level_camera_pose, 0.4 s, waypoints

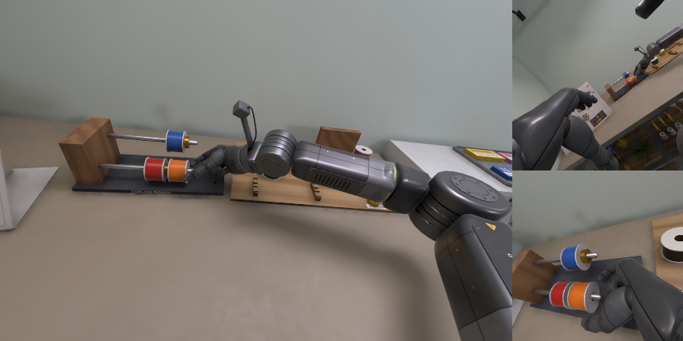R -114 322 420, -85 49 -20, -8 25 96, 46, tips 15 5 124, 15 89 126, 6 44 67, -9 40 58, -22 40 53. L -323 106 -181, 2 87 50, -3 50 -87, 96, tips 15 12 123, 21 -106 124, 4 -106 125, -13 -107 122, -28 -104 102. Base. Head -24 20. Camera 1172, 8 59 81, 99 -13 0
R472581355415549480492525596046t500500500i500500500m500500500r500500500l500500500 L419526205502587550497550413096t500500500i500500500m500500500r500500500l500500500 B500500500 E500500

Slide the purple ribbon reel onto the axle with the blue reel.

R506571360427566482502528596060t500491500i500509500m500499507r500500506l500499506 L420526205502587550497550413096
